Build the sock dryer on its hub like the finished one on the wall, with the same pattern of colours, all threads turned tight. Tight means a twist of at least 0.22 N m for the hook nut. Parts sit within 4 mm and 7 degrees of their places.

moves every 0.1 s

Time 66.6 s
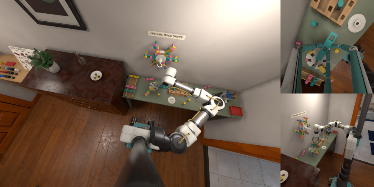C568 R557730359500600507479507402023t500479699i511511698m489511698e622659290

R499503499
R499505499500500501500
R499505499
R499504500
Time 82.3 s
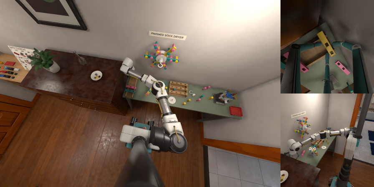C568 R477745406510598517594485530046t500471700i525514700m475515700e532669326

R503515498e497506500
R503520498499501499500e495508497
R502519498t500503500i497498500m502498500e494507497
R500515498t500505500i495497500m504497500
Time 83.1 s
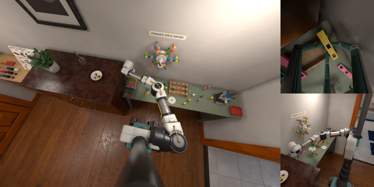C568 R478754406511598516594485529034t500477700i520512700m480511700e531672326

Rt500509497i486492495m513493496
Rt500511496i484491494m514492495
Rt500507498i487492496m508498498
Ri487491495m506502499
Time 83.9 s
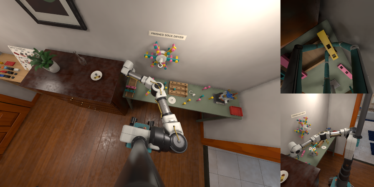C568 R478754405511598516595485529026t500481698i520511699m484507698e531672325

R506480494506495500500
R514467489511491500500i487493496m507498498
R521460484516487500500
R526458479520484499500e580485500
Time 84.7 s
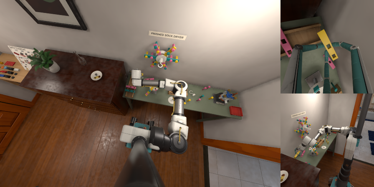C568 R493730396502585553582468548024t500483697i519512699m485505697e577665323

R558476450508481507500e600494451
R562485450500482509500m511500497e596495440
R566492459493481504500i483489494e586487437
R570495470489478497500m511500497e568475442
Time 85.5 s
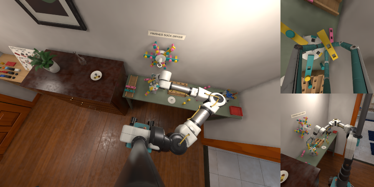C568 R536724377482592536544475586024t500483697i520511699m486505697e619651294

R549502513485474483500t500507499i483488494m512501497e492481508
R534508509489481488500e492491508
R519511504493489493500e494501507
Rt500504499i486491495m507503499e497502504
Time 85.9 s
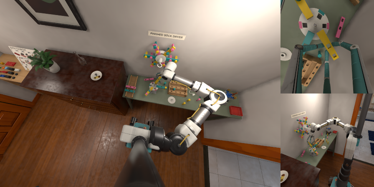C568 R550727380490598519517483597024t500483698i521511700m487506697e617646297

Rt500503499i487493496m505499499
R499499499
hold
Rm506500498
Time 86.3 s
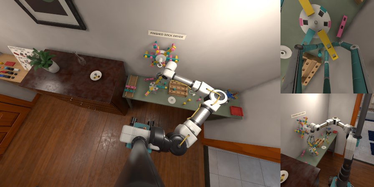C568 R551726379491598518516484597025t500482698i520511700m485505697e616645296

hold
Rm506501498
hold
R498499499
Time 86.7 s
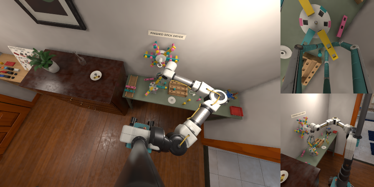C568 R551726379491598518516484597025t500482698i520512700m485505697e616645296

hold
Ri488492496
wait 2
R499499499
R499501500499500501500
R499502500498501501500
R499504500
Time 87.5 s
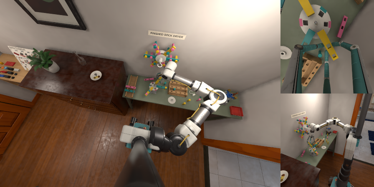C568 R551727379490598516516486598025t500482698i520511700m486505697e616645297

R499504500
R499505499i488491496m506502499
R499505499
hold
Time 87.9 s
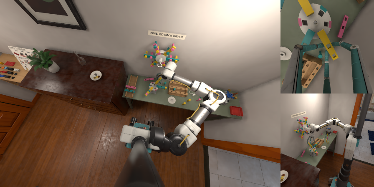C568 R551729379490598516517486598025t500482698i521511700m486506697e616646297

hold
hold
hold
R499501499
R499503499
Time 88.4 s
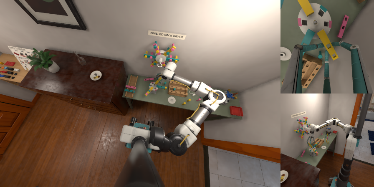C568 R551730379490598516517486598025t500482698i521511700m486506697e616647297

R499505499
R498506499
R498506499500501500500
R498506499
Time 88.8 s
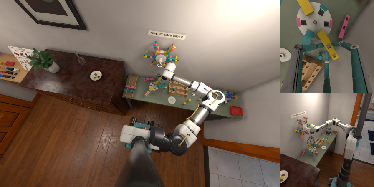C568 R551732379490598516517486597025t500482698i521511700m486506697e616648297

R499504499
hold
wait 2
Rt500503499i492494497m504501499
Rt500501500i498499500m501500500
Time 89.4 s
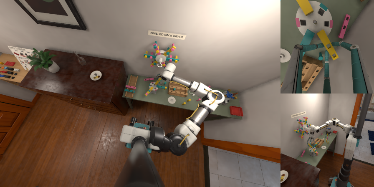C568 R551733379490598516518486597025t500482698i521511700m486506697e616648297

Rt500499500i501500500m499500500
Rt500498500i501500500m499501500
Rt500497500i501500500m498502500
Rt500497500i502501500m497502500
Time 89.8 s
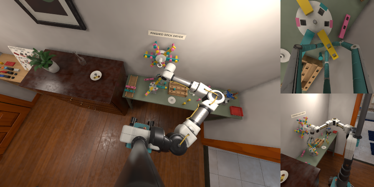C568 R551733379490598516518486597030t500479698i523512700m484507697e616648297

Rt500494501i504502500m494504501
Rt500494501i502502499m494505501
Rt500495501m495505501
Ri499500500m497503501
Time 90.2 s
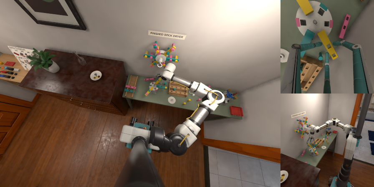C568 R551733379490598516518486597043t500473699i525514699m477513699e616648297

Rm498502501
Rt500499500
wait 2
R498486500504502498500t500499501m499501501
R498474502509505496500
R496468505518511493500m499500500
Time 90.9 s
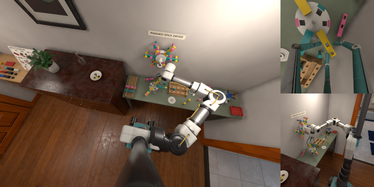C568 R551728380494597522520480596045t500471700i525514700m475515700e616647297

R492473507525517491500
R476487510526520494500e491505509
R458499512521520499500e478512523
R440513512510517504500e464517535
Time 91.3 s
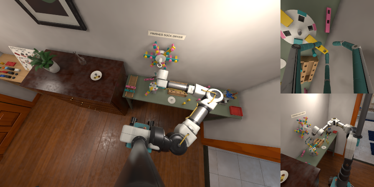C568 R544725386507588546538455581045t500471700i525514700m475514700e614648300

R431523511501515508500e455521540
R427528511495514509500e447522541
R429530511492514509500e444522538
R443533515490517504500e436520537
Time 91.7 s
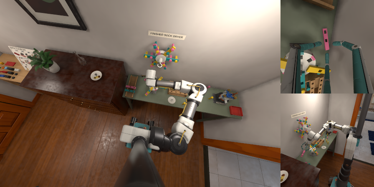C568 R521734390506591540555463575045t500471700i525514700m475514700e597655314

R463535520488522497500
R490531523488528490500
R511527522490530487500
R519522516495526488500
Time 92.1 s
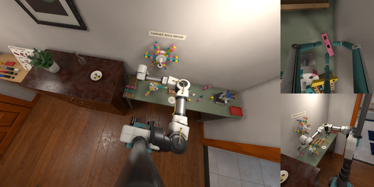C568 R520745396525594523573466559045t500471700i525514700m475514700e575660324

R517520509499520492500
R510514503
R504506501501505498500
hold
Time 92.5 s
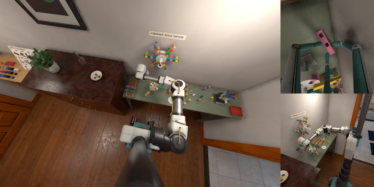C568 R524750397533593518579462549045t500471700i525514700m475514700e569663325

hold
hold
R499507499500500501500
R499515499e499507499
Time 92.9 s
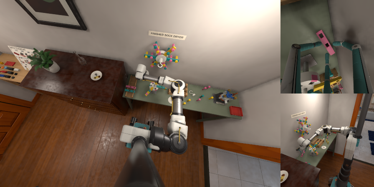C568 R524751397532593518579463549045t500471700i525514700m475514700e568664325

R499520499e497509499
R499518499500500501500t500504500i497499500m503499500
R498513499t500506500i495497500m505498500
R498509499t500506500
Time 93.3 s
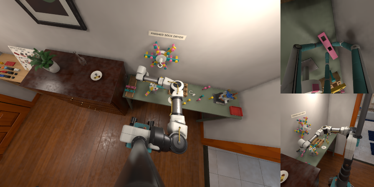C568 R523758397531593518579464549037t500476700i521512700m478513700e568667325

R499505499t500505500i495497500m504498500
Rt500503499i497498499
Rt500507497i490494496m509495497
R500501500t500511496i484490494m515492495
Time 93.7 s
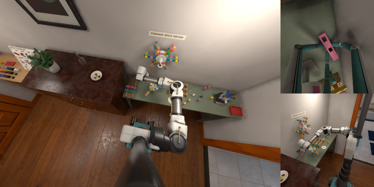C568 R523759397531593518579464549029t500480698i520512699m482509698e568668325

Rt500512496i481488493m515492494
Rt500512497i481486493m512496496
Rm510501498
Rt500509498i483485494
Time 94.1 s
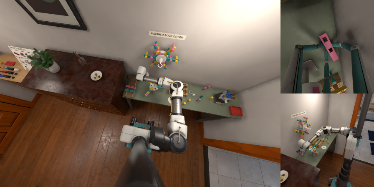C568 R524759397531593518579464549024t500484698i519513699m486505697e568668325

Ri484485494m510503499
Rt500507498i485484494m510504498
R499492497500498500500t500505499i487485495m507505499
R499479492499495500500i486491496m506498498
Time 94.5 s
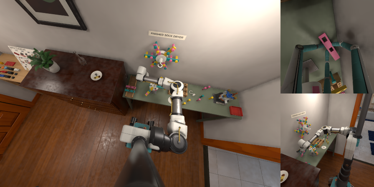C568 R523759397531593518579464549024t500483698i521512700m487507698e568668325

R500463484497490500500t500504499i486492496m504498499
R500449474495484500500t500504499i488493496m502499499e529468495
R501440465494478500500t500502499i490493497m502502499e536461492
R502436460493475500500i492493497e538459489
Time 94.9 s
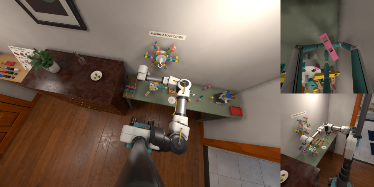C568 R523742389527594520568467566025t500482698i520513700m485505697e577658323

R505437455492471501500m502503500e542460484
R511441451491466502500t500505499i489491496m506500499e548466478
R518451448491462503500t500508498i485489495m510498498e556473470
R525464447491459504500t500509498m510498497e561483463
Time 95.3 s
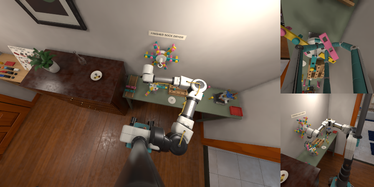C568 R527723373517597520537475589024t500483698i520513700m486505697e593646316

R530477449492458505500t500507498m508499498e564493456
R534488450494457506500t500505499i487490496m505501499e564499449
R535494451496457507500t500502499i490492496m503503499
R535498452497457507500t500501500i492493497m501504500
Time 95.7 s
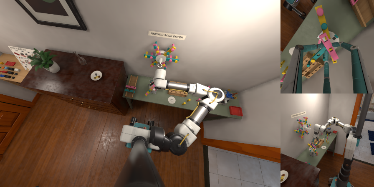C568 R537720356500598519491481598024t500483698i520513700m486505697e614645300

R527504457499457507500t500501500i493494498m500504500
R515512465500457507500t500503499i492492497m503503499
R507515474500458507500t500504499i490492497m505502499
R507511484499459505500
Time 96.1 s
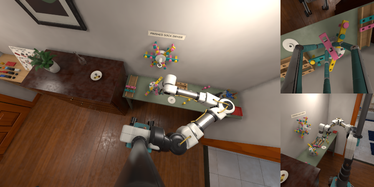C568 R541723345483598514447479582025t500483698i520513700m486506697e627650284

R510508492498465504500t500505498i488491496m506500499
R511510497498473502500
R508511498498483501500m505501499e505503492
R504508499499491500500
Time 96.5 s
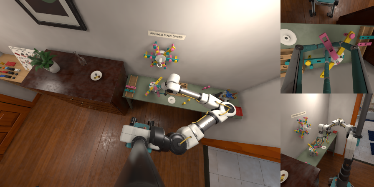C568 R544727343477597506426479563024t500483698i520513700m486505697e629652279

R501502499t500506498i486490495m507500498
Ri485489495m508499498
hold
Rt500506499i484489495
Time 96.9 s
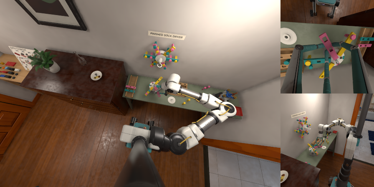C568 R544727343477597506425479562024t500484697i520513700m487505697e630652279

R499499499501500500500i485489495m508500498
R499499499502501500500
R500500498503502500500t500505498i487490495m506501498
R500501498t500504499i488491496m505502499
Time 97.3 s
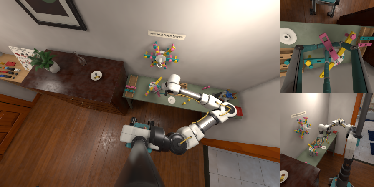C568 R545728343477597508425477563024t500483698i520513700m487505697e630652278

Rt500503499i490492496m504503499
R499503499501501500500i489492496
R499504499
R499505499t500505499i487491496m506501499
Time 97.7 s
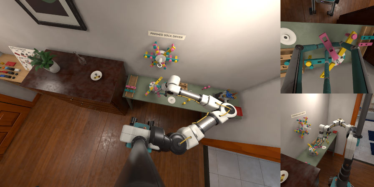C568 R545729343477597509426477563024t500483698i520513700m486505697e631653277

R499505499t500506498i486490495m507500498
hold
Rt500505499i487490496
Rm506501499
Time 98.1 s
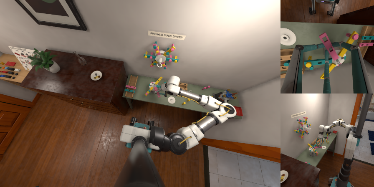C568 R545730343477597509426477563024t500483698i520513700m487505697e631654277

hold
hold
Rt500503499i489492497m504503500
R498501499t500502499i490493497m503503500
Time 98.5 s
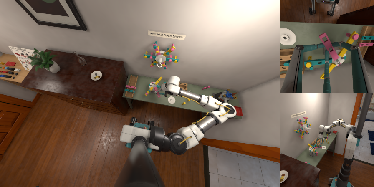C568 R545730343477597509426477563024t500483698i520513700m486506698e631654277

R498503499499500499500i491493497m502503499
R498504499t500501500m502503500
R499504499t500502499m503503499
R499504499t500505499i487491496m507500499
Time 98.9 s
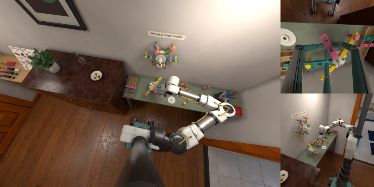C568 R545732343478597508426478563025t500483698i520513700m486506697e630654278

R499504499499500499500m507500498
R499505499t500506498i485490495m508500498
R498505499t500505499i487491496m506501499
Rt500503499i489491496m504502499
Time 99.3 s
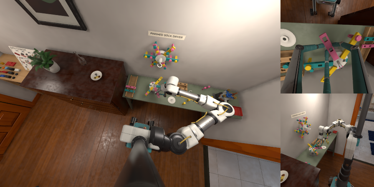C568 R545734343479597507426479564024t500484698i520513700m487506697e630655279

Rt500502499
Rt500501500i491492497m503503500
hold
R499499499t500504499i488491496m505501499
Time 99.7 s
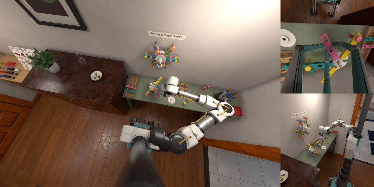C568 R545734343479597507426479564025t500483698i520513700m486506698e630655279

hold
Rt500502499i494496498m503501499
Rt500499500i501500500m500500501
R499498499t500498500i501500500m499501500
Rt500498500i501500500m498501500
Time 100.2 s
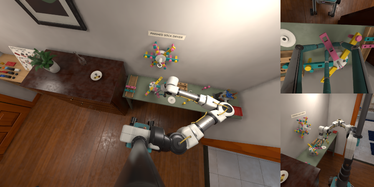C568 R545734343479597507426479564026t500483698i522514700m486506698e630655279

Rt500497500i501500500m497502500
Rt500497500i502501500m497502500
Rt500492501i505502500m493505501
Rt500493501i503501499m493506501
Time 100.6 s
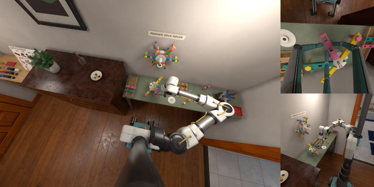C568 R545734343479597507426479564036t500477698i524515700m481509698e630655279

Rt500495501i501499500
Ri499499500m497503501
Rt500499500i499499500
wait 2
R493487502499502499500t500499500
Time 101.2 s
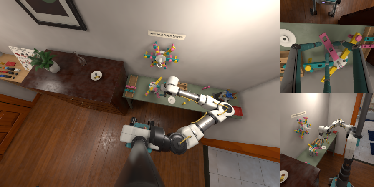C568 R545734343479597507426479564044t500472699i525515700m475514699e630655279

R485476505497505499500
R466472513494513497500e476482538
R447477520491521495500e457480559
R431485526489527492500e438481574
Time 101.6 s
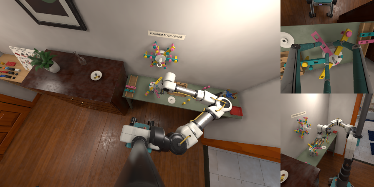C568 R536726346482598504434485573045t500471699i525515700m475514699e622650290

R423490530488530491500e427484574
R421496530488531490500e417488569
R421501530489532490500e412493560
R421509529491532489500e408500551
